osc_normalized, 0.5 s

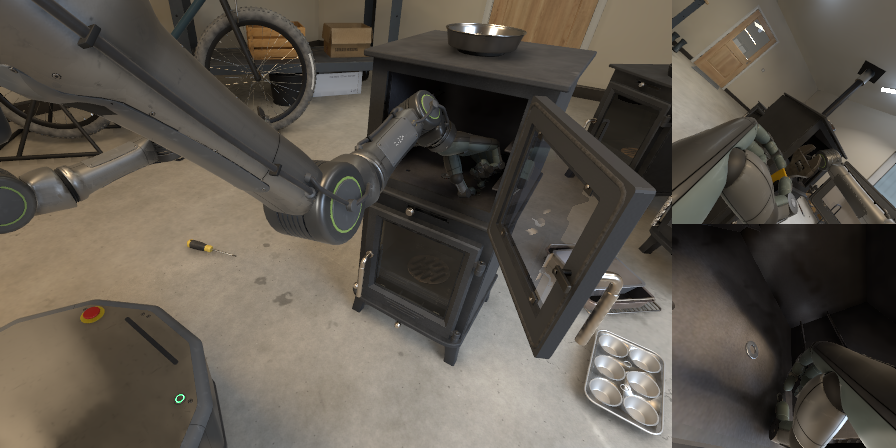R 811 -440 509, 1 -54 -84, 96 -23 16, 8, tips 21 37 128, 21 75 130, 8 52 88, -12 48 78, -26 47 71. L 581 -13 599, 0 -100 0, -98 0 -18, 4, tips 20 -39 129, 22 -68 130, 8 -53 74, -12 -52 66, -26 -50 60. Camera 55 -580 921, 66 46 -59, 59 -81 3

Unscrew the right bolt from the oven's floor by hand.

[0.000, -0.001, 0.000, 0.000, 0.000, 0.000, 0.96, -0.003, 0.013, 0.003, 0.007, -0.058, 0.001, 0.000, 0.000, 0.000, 0.000, 0.000, 0.000, 0.000, 0.000, 0.000, 0.000, 0.000, 0.000, 0.000, 0.000, 0.000, 1.00, 0.000, 0.000, 0.000, 0.000, 0.000, 0.000, 0.000, 0.000, 0.000, 0.000, 0.000, 0.000, 0.000, 0.000, 0.000]
